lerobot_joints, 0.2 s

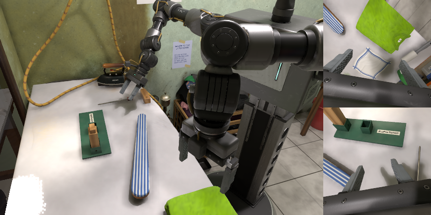R joints 73 104 -114 132 -9 -31 -92, 364 -516 119, 67 -3 -74, -1 -100 2, 64. L joints 117 9 -114 67 -84 32 144, 613 155 333, 0 0 -100, 0 100 0, 110. Torso joints 764. Base. Camera 938 363 763, -56 -60 -57, -74 67 2
{"right_j1.pos": 73.4, "right_j2.pos": 103.9, "right_j3.pos": -114.0, "right_j4.pos": 132.1, "right_j5.pos": -8.7, "right_j6.pos": -31.3, "right_j7.pos": -91.7, "right_grip.pos": 58, "left_j1.pos": 117.4, "left_j2.pos": 9.3, "left_j3.pos": -114.1, "left_j4.pos": 66.9, "left_j5.pos": -83.7, "left_j6.pos": 32.3, "left_j7.pos": 143.6, "left_grip.pos": 100, "t1.pos": 763.9, "forward.pos": 0.0, "left.pos": 0.0, "turn_left.pos": 0.0}

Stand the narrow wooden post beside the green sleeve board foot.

{"right_j1.pos": 71.1, "right_j2.pos": 111.4, "right_j3.pos": -113.4, "right_j4.pos": 124.7, "right_j5.pos": -10.3, "right_j6.pos": -8.9, "right_j7.pos": -104.9, "right_grip.pos": 58, "left_j1.pos": 117.3, "left_j2.pos": 9.2, "left_j3.pos": -114.2, "left_j4.pos": 66.8, "left_j5.pos": -83.6, "left_j6.pos": 32.3, "left_j7.pos": 143.6, "left_grip.pos": 100, "t1.pos": 764.4, "forward.pos": 0.1, "left.pos": 0.0, "turn_left.pos": 0.0}
